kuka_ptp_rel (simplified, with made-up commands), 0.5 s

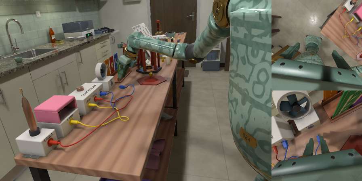R joints 1 51 33 85 73 -94 42, 397 -686 76, 41 -24 -88, -62 -79 -7, 22. L joints 138 7 -97 77 -90 121 -152, 412 -5 437, 0 0 -100, 0 -100 0, 110. Torso joints 349. Base. Camera 444 366 406, -10 -92 -37, -99 14 -9

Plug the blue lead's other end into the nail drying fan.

R: PTP_REL {A1 2.92, A2 -2.26, A3 7.95, A4 -14.47, A5 15.74, A6 3.04, A7 -15.42}
